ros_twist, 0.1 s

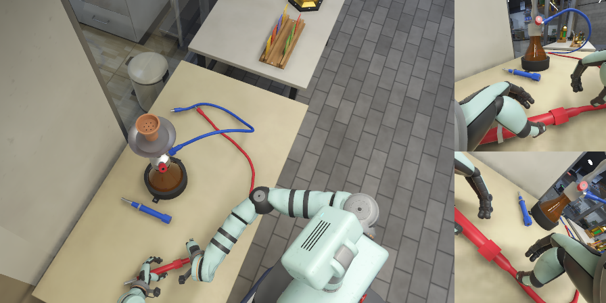R 441 142 816, 2 2 -100, 88 -48 1, 30, tips 13 18 104, 18 61 105, 3 61 105. L 492 251 810, -26 -62 -74, -92 38 0, 39, tips 12 -14 104, 18 -65 105, 3 -65 105. Base. Camera 137 306 2260, 30 -35 -89, -75 -66 0

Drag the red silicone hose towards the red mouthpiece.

right_twist: {linear: {x: 0.000, y: -0.005, z: 0.048}, angular: {x: 0.00, y: 0.00, z: 0.00}}
right_gripper: {position: 0.030}
right_thumb: {thumb_x: 0.000, thumb_y: 0.000, thumb_z: 0.000}
right_index: {index_x: 0.000, index_y: 0.000, index_z: 0.000}
right_middle: {middle_x: 0.000, middle_y: 0.000, middle_z: 0.000}
left_twist: {linear: {x: 0.012, y: 0.035, z: 0.037}, angular: {x: 0.00, y: 0.00, z: 0.00}}
left_gripper: {position: 0.039}
left_thumb: {thumb_x: 0.000, thumb_y: 0.000, thumb_z: 0.000}
left_index: {index_x: 0.000, index_y: 0.000, index_z: 0.000}
left_middle: {middle_x: 0.000, middle_y: 0.000, middle_z: 0.000}
cmd_vel: {linear: {x: 0.000, y: 0.000}, angular: {z: 0.00}}
